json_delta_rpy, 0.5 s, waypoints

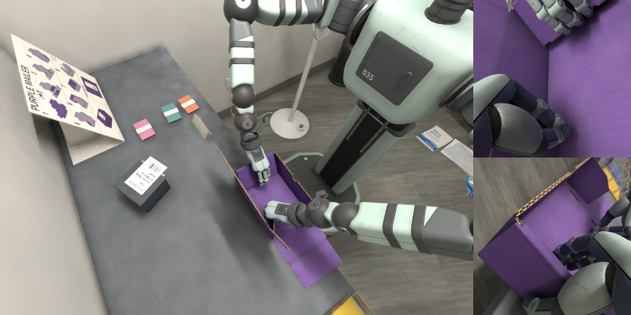R 432 -69 808, 1 -7 -100, 4 100 -7, 50, tips 13 18 105, 17 79 105, 4 83 105, -11 90 102. L 484 89 797, 8 4 -100, -53 85 -1, 0, tips 8 -35 103, 16 -31 101, 3 -44 107, -11 -40 102. Base. Camera 689 197 1510, -27 -43 -86, -85 53 0

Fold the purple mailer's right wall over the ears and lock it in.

{"right": {"position": {"x": 0.1, "y": -3.0, "z": -7.0}, "rotation": {"roll": 1.6, "pitch": 0.1, "yaw": 0.1}, "grip": 0.26, "thumb": {"thumb_x": 2.0, "thumb_y": 26.0, "thumb_z": -9.0}, "index": {"index_x": 0.0, "index_y": -18.6, "index_z": 0.0}, "middle": {"middle_x": 0.0, "middle_y": -10.0, "middle_z": 0.0}, "ring": {"ring_x": 0.0, "ring_y": -5.0, "ring_z": 1.0}}, "left": {"position": {"x": 0.9, "y": -0.3, "z": 1.0}, "rotation": {"roll": -0.1, "pitch": 0.0, "yaw": 0.1}, "thumb": {"thumb_x": 6.5, "thumb_y": -15.5, "thumb_z": -6.3}, "index": {"index_x": 0.0, "index_y": -1.0, "index_z": 0.2}, "middle": {"middle_x": 1.8, "middle_y": 12.7, "middle_z": -6.7}, "ring": {"ring_x": 0.8, "ring_y": 1.9, "ring_z": -1.0}}, "base": {"forward": -0.1, "left": -0.1, "turn_left": 0.0}}
